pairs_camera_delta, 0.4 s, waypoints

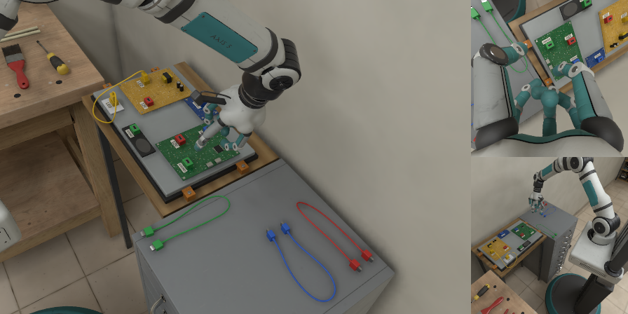R -30 -54 936, -41 41 82, 68 -47 57, 55, tips 0 -66 147, 21 -7 147, -9 -15 109, 14 -19 85, -22 -7 147. Base. Camera 853, 6 -67 -74

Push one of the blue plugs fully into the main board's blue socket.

position x=+39 y=+48 z=-41 rotation rx=-6.4 ry=+12.8 rz=+28.5 grip=+2 index index_x=+0 index_y=+1 index_z=+0 middle middle_x=-3 middle_y=-3 middle_z=-11 ring ring_x=-1 ring_y=+2 ring_z=+8 little little_x=+0 little_y=+0 little_z=+0 | base forward=+0 left=+0 turn_left=+0.0
